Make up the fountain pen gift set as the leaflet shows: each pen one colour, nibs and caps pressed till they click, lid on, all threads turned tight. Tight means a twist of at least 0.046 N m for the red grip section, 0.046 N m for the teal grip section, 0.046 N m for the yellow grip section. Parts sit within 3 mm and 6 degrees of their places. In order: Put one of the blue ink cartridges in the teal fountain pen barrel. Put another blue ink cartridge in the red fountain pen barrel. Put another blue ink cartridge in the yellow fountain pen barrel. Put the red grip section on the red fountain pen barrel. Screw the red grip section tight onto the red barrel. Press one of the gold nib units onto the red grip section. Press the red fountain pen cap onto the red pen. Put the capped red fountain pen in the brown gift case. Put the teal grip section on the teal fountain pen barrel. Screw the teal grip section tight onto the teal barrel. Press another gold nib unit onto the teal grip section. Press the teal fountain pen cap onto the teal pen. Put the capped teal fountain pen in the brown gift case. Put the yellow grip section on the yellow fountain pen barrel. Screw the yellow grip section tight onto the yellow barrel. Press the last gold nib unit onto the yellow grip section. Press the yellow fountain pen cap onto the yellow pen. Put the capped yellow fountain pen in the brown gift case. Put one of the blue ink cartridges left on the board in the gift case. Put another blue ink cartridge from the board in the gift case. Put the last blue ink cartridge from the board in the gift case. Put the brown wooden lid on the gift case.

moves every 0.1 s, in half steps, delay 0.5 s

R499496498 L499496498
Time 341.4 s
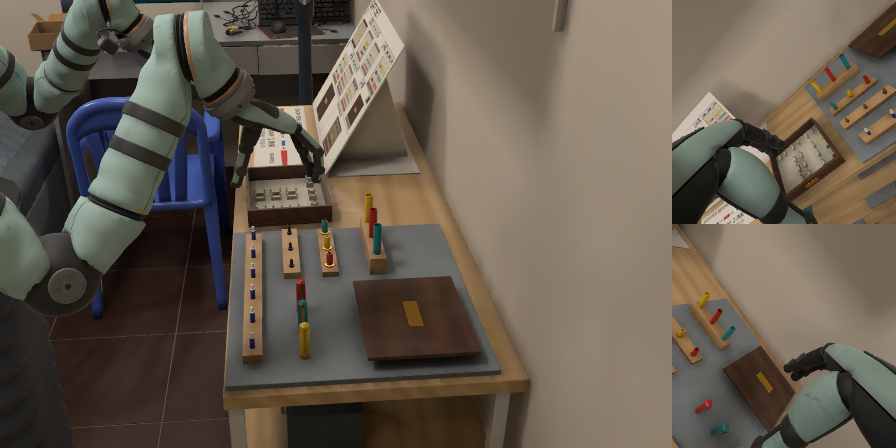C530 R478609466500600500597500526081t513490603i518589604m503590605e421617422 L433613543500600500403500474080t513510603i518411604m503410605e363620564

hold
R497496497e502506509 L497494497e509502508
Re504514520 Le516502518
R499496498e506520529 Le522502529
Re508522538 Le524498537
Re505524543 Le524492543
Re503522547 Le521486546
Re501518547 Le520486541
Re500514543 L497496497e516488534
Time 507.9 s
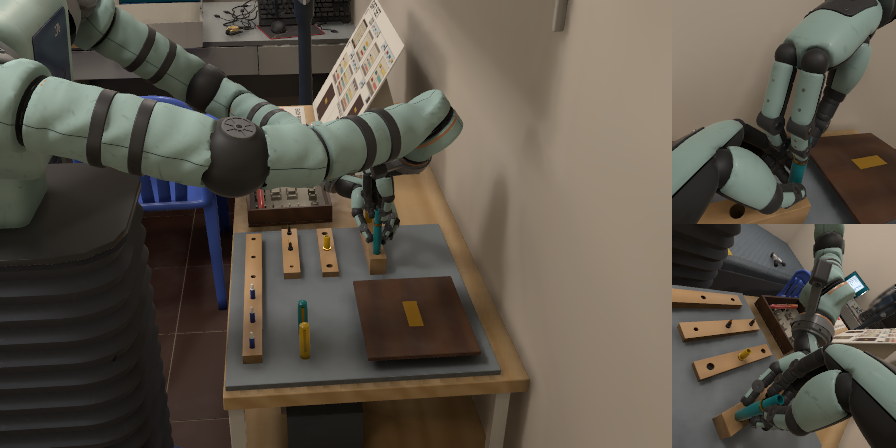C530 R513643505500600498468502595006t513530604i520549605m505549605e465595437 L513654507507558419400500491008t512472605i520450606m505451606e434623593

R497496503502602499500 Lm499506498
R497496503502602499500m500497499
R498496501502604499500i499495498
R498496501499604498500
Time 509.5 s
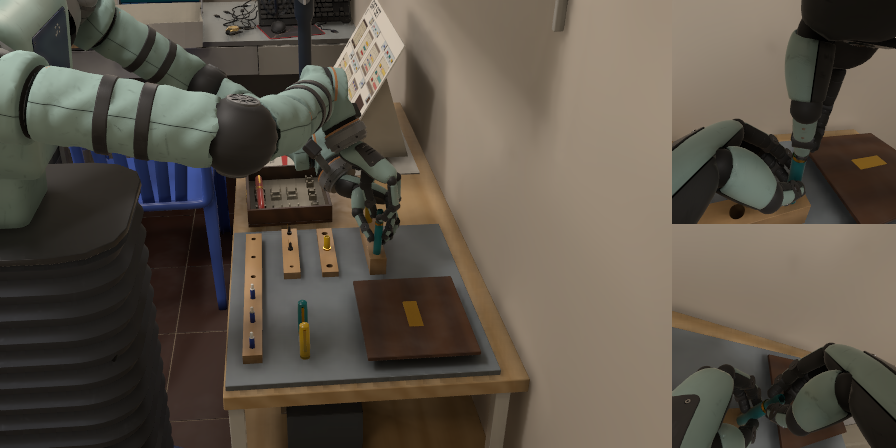C530 R513643505500600500580500440002t512533603i520548605m505547604e468588450 L513654506507558419400500491006t513470604i520450605m505451605e434623592

R497496497500400500500t500498500i500502500m500503500 Lt500503500i500498500m500498500
R497496497501396502500t500498500i500503500m500503500 Li500497500m500497500
R497498497501396502500 Li500499500
R499498498503396500500t500497500i500501500m500503501 Lm500497500
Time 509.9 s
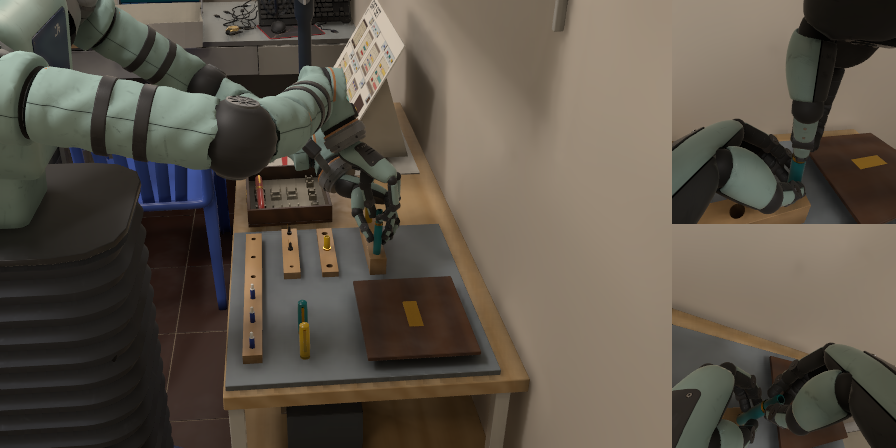C530 R513643506500600500587500450004t512531604i520549605m505547604e467589445 L513654506507558419400500491009t513471604i520448605m505450606e434623593

R497498500503396500500t501497500i500501500 Lt500501500
R499496498501396502500m500503501 Lt500502500
R502494499501398502500t501498500
R502494499503398500500i500501500 Li500499500
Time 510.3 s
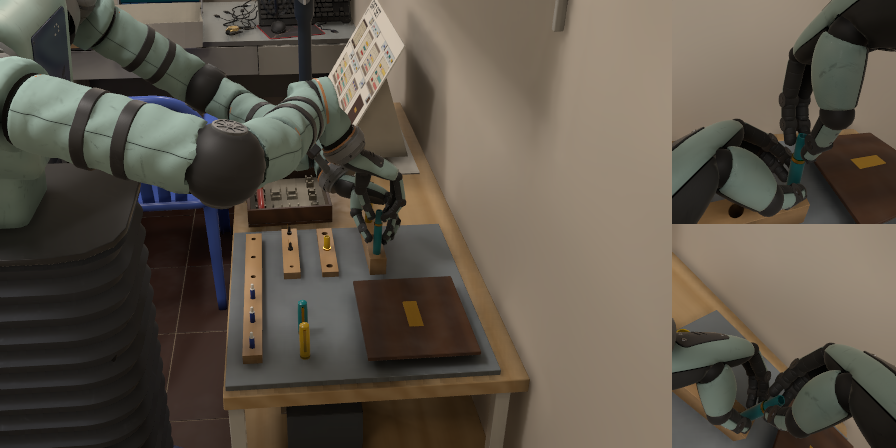C530 R513643505499600499597501523009t512529604i520551605m505550604e464590428 L512654506507558419400500491014t513473604i520446605m505448606e434623592

R498496501503396500500
R498496501501396502500
R498496504501398502500
R495496504501404502500
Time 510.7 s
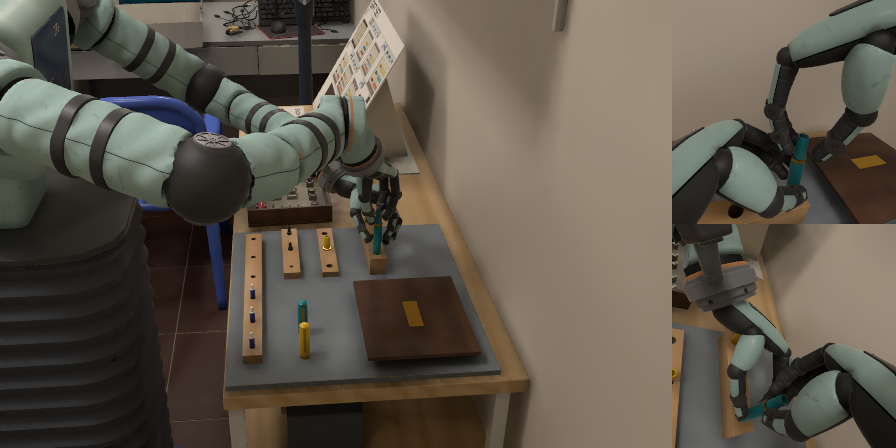C530 R513643505500600498551502586014t512526604i520553605m505553605e463590424 L513654506507558419400500491016t513475604i520446605m505445606e434623592

R494494502500440500500
hold
R496496498
R497498497498500501500
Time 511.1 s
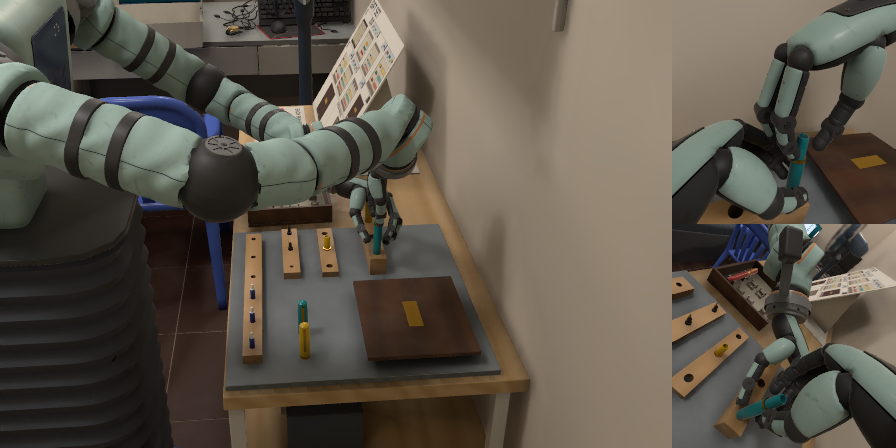C530 R514643504501600499475501597015t513526604i520553605m505553605e466593440 L513654506507558419400500491018t513476604i520445605m505445606e434623592

hold
R496496501
hold
hold
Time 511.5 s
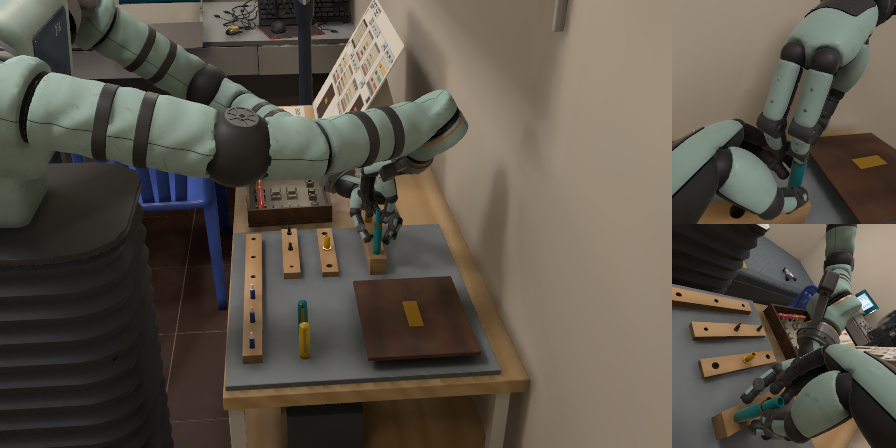C530 R513643505501600501442500582016t513526604i520553605m505553605e467592450 L513654506507558419400500491018t513476604i520445605m505445606e434623592

R497498500500502500500t500501500i500499500m500497500 Lt500498500i500503500m500504499
R499498498499504498500t500503500i500497500m500495500 Lt500496500i500505500m500506499
R497496500499506498500
R496496498500514500500t500503501i500496501m501495500 Lt500496500i500505500m500504500
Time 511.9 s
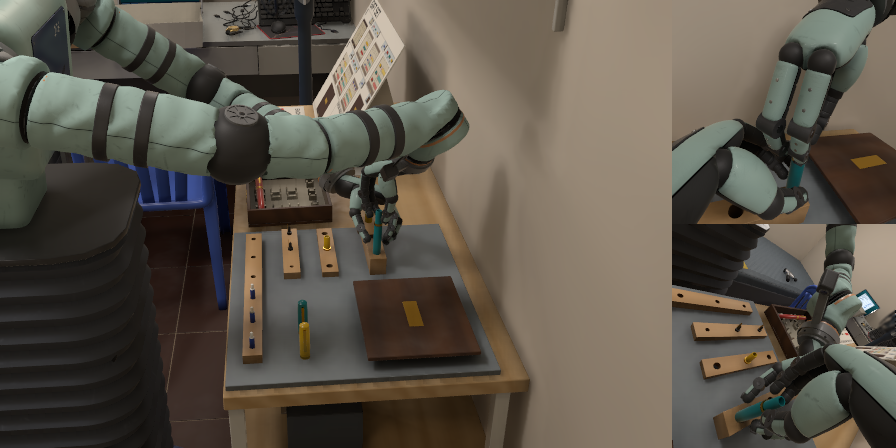C530 R513643505500600500442500582016t513526604i520553605m505553605e467592451 L513654506507558419400500491018t513476604i520445605m505445606e434623592

R496496498500550500500t500503500i500496500 Lt500497500i500505500m500504500
R495496497500586500500t500503500i500496500m500498500 Lt500501500i500505500m500504500
R493498495502600499500i500498499m500499499e485498397 Lt500498499i499502499m500501499
R496498495502602499500t501506498i499497499m499497499 Lt501493497i499503498m500501498
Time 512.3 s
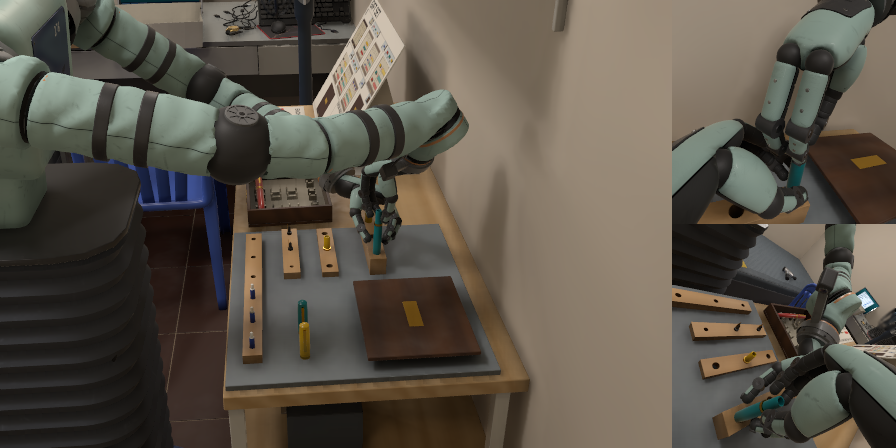C530 R514643505500600500444501583012t513527604i520552605m505550605e467592450 L513654506507558419400500491012t513473604i520448605m505449605e434623592

R497496500502602499500t501510497i499495498m500496498 Lt501488497i498504498m500503498
R497496503503602497500t502509497 Lt501490497
R494496502503602497500i499494498m500497498 Li499505498
R494496502502602499500t503507498 Li499506498m499505498
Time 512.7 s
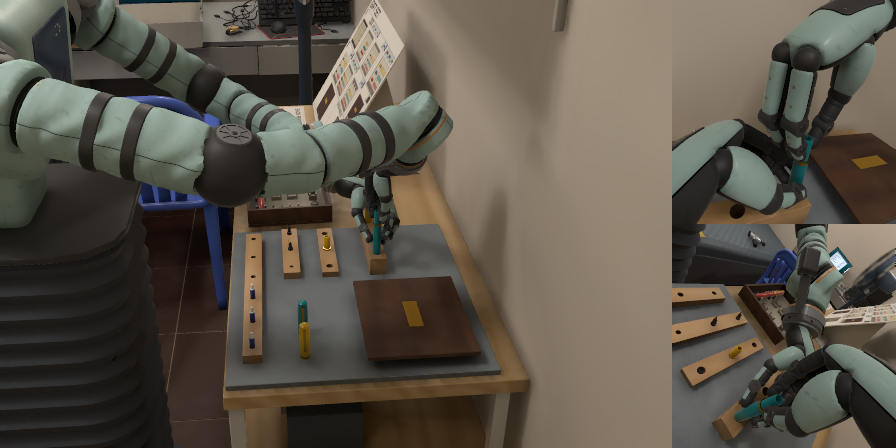C530 R513643505500600498487502599006t512529604i520549606m506547605e465593432 L513654506507558419400500491008t513473605i521451606m505452605e434623593

R498496501502604499500i499493498
R500496503500604497500t504507498m500499500 Li499505498
R500496503499604498500
R498496501499604498500
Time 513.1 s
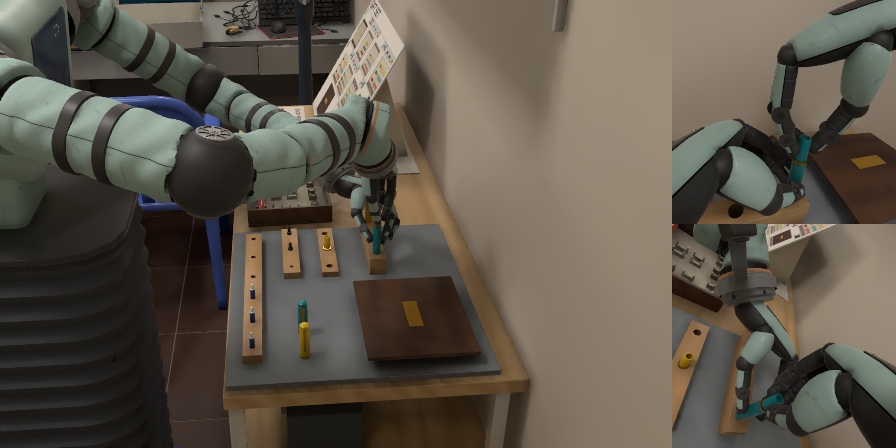C530 R513643505500600499561501579001t511533603i520548605m505543604e464585423 L513654506507558419400500491006t512470604i520451605m506451605e434623593

R498494501497602500500
R498494501497594500500
R496494501496558498500t505508498m500498500
R497494500496520498500
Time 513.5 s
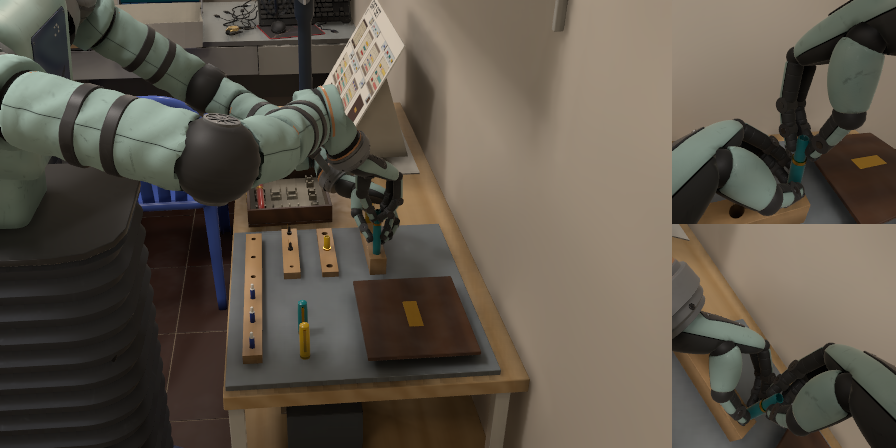C530 R513643505499600501599501512000t511533603i521548605m505542603e467586434 L513654506507558419400500491006t512470604i520451605m505452605e434623593

hold
R497496497t505504499i498496499m500501501
Rt503502500i499498500m500502501 Lt501495498i499505498m500504498
R497496500500494500500t501501500i500499500m500501500 Lt500498500i500502500m500501500
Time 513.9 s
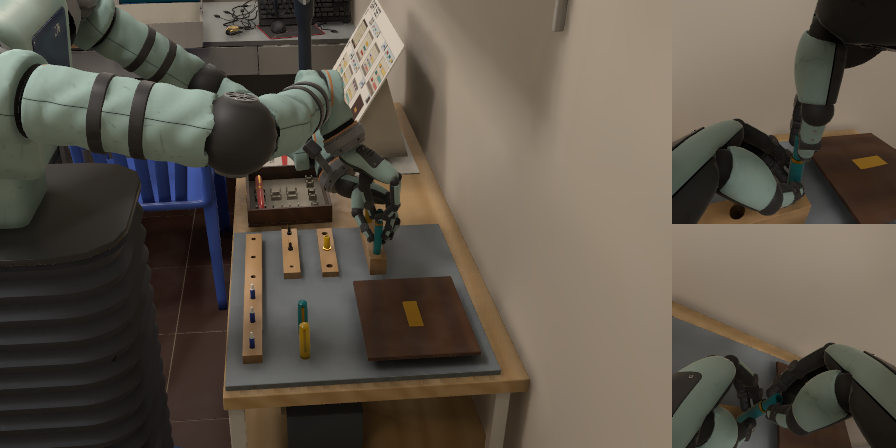C530 R513643505499600501583501444000t511533604i521547605m505542603e468585449 L513654506507558419400500491006t512470603i520450605m505452605e434623593

R497496500500482500500t499500500i501500500 Lt500501500i500499500m500499500
R499498498500450500500t499499499i500501499e498504457 Lt500501500i500499500
R497498497501416502500t500498499i500502499m500502500 Lt500502500i500498500m500498500
R496500495501400502500i500502499m500503500 Lt500503500i500498500m500497500
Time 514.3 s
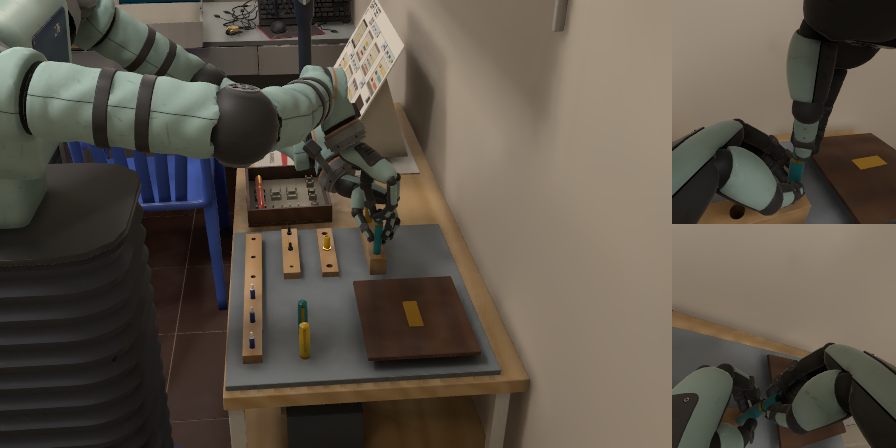C530 R513643505500600500580500440000t512532604i520548606m505541604e468585450 L513654506507558419400500491006t513470603i520450605m505451605e434623593

R497502497500396500500t500494500i500506500m500509501 Li500498500
R497502497500396500500t501494501m500511501 Lt500501500
R497502500501396502500i499504500 Li500498500m500498500
R499502498501398502500m500506501 Lt500501501
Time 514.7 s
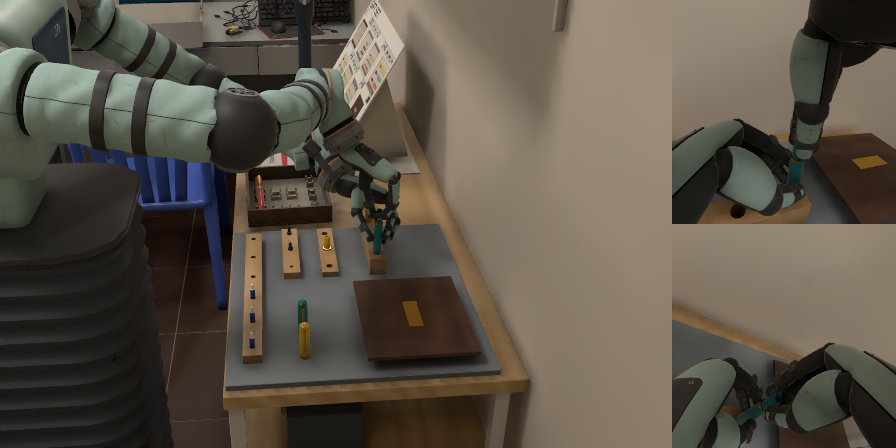C530 R513643506500600500594500465002t511531604i521549606m505542603e468586441 L513654507507558419400500491009t512471604i520448606m505450605e434623592

R499500498503402500500 Lt500502501
R502500499503404500500
R502500499501402502500
R498502501503400503500 Lm501499500
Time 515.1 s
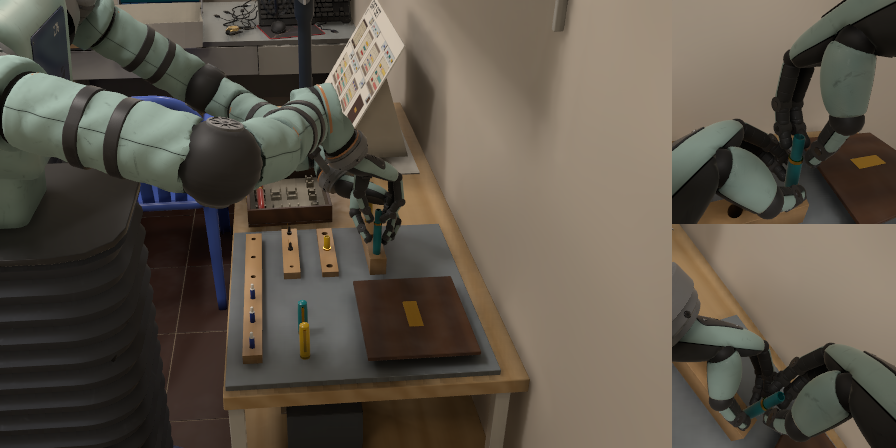C530 R513644505499600498591501542015t512526604i521555605m505551604e464587426 L513654506507558419400500491014t512474604i520447606m505447605e434623592

R498502504503398503500
R498500501501398502500
R498500501500400500500 Lt501501500
R495498504500432500500
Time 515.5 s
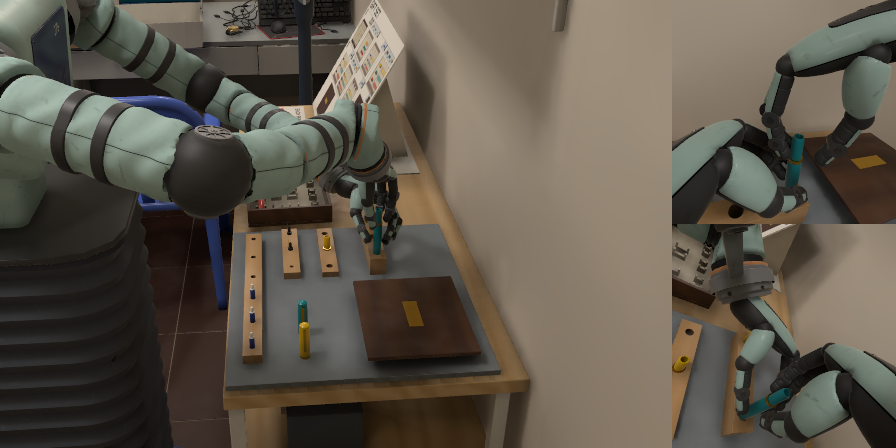C530 R513645504501600498537502593019t512524605i520555605m505555605e464590426 L513654506507558419400500491017t512475605i520445606m505446605e434623592

R494498502500474500500
hold
R495496497497500500500
hold
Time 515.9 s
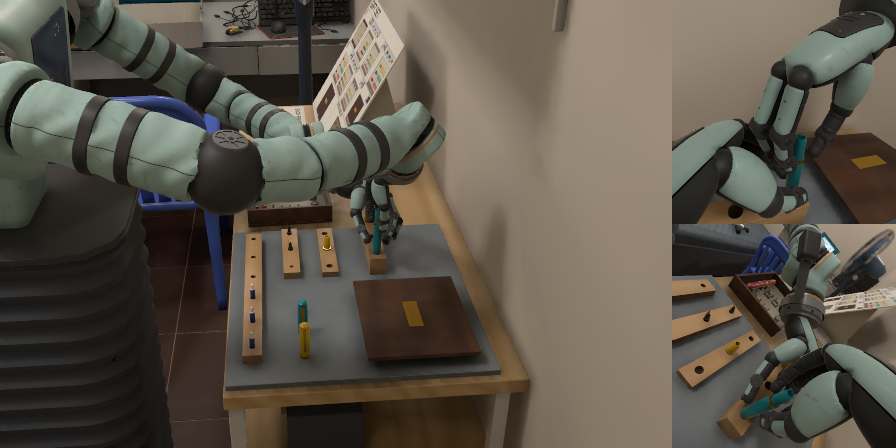C530 R514646504500600500461500592019t512524605i520555605m505555605e467593447 L513654506507558419400500491017t512475605i520445606m506445605e434623592

Rt501503500i500499500m500499500 Lt500498500i500503500m500502500
R496496501499502498500t501506500i500496500m500495500 L498498501499500498500t500494500i500506500m500505500
R494496500499504498500 Li500506500
R495496497500508500500t500505500i500496500m500495500 L499498498t500495500i500507500m500505500
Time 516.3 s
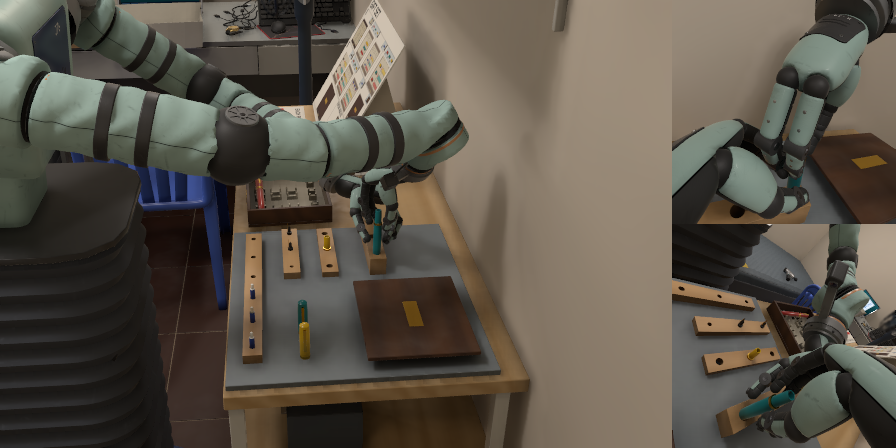C530 R513646505500600501442499582019t512524605i520555605m505555605e467592452 L513654506507558419400500491018t513476605i520445606m506445605e434623592

R496496495500512500500t500505500i500495500m500495500 Lm500505500
R497496497500542500500t499500500m500497500 L497498497t500500499i499501499m500505500
R497498497500578500500i500495500m500501500e492506404 Lt500495499i499504499m500501500
R496498495502598499500t500507498i499498499m500497499 Lt501489497i498507498m499503498
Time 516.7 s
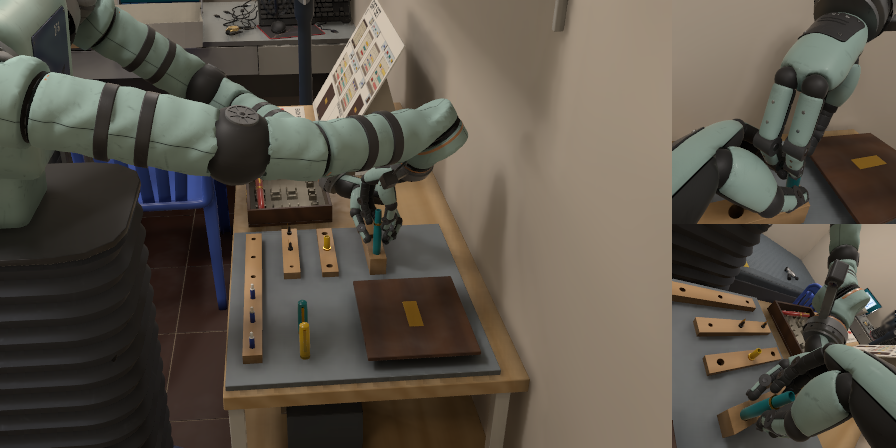C530 R513646505500600499443501582013t513527605i520553605m505552605e467592451 L513654506507557418400500491012t513473605i520449606m506448605e434623592

R496498495502604499500t502514495i499497498m500495497 Lt501483495i498510497m499506496
R496498498502600499500t503519493i498495497m499491496 Lt502482494i498511496m499508496
R496498501503596500500i499494498 Li498512496
R496496501503594500500t503516494i498492497
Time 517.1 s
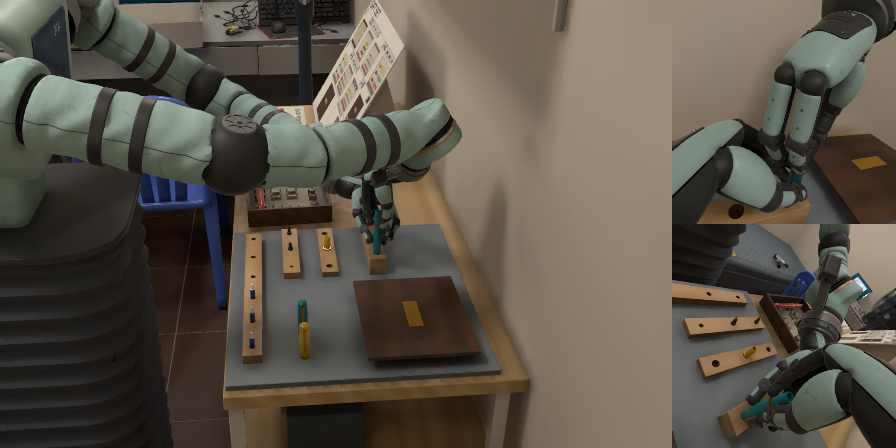C530 R513646505500600498465502594008t513529605i520549606m505549606e466593438 L513654506507557418400500491009t513473605i521451606m506451606e434623592

R496496501502594499500t503515494 Lm499508496
R497496503502598499500t503514495 Li497510496
R498496501502602499500 Lt502488496i497507497m500506497
R500496500499604498500
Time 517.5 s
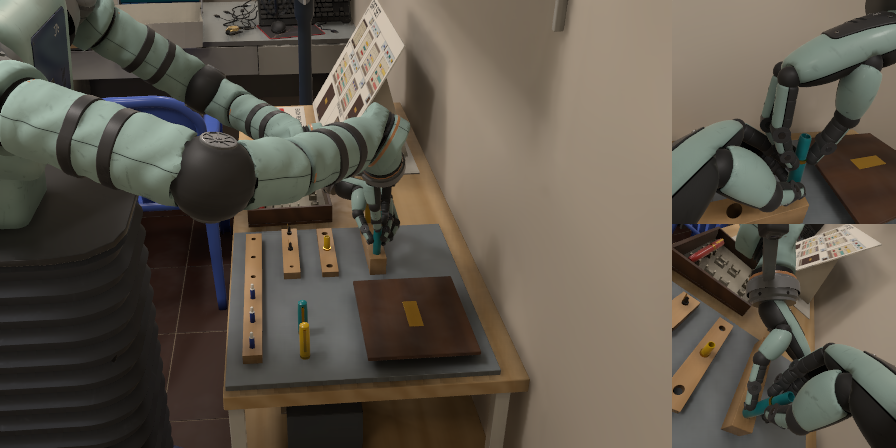C530 R513647504500600498540502592005t512532604i520549605m505549605e464587424 L513654506507557418400500491006t513470605i521452606m505451605e434623592

R500496500499604498500e517498578
R498496501499604498500 Li498509497
R498496501497604500500 Lt502487496m499507497
R497496500497580500500t506515494
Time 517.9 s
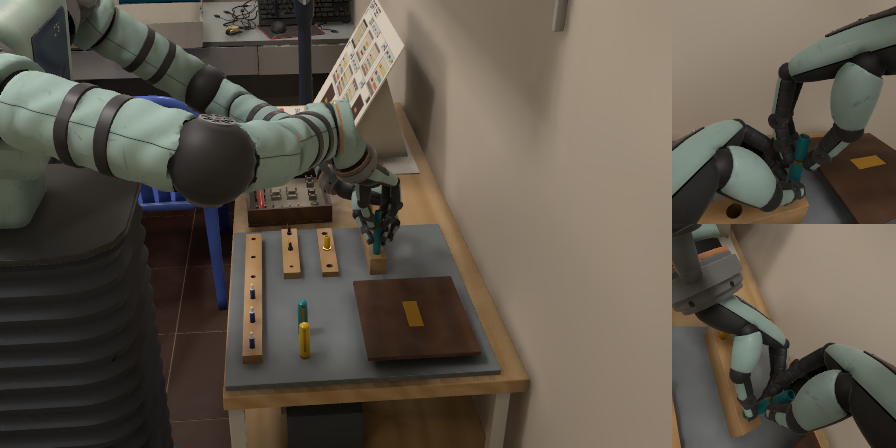C530 R512646505499600500591501541004t512532604i520550605m504548605e465586428 L513654506507557418400500491005t512470605i521453606m505451605e434623592

R497494500497538500500 Lt502487495i497510496
Lt502485495i497511496m499509496
R497496497 Lt503484494i497512495
Rt508515494
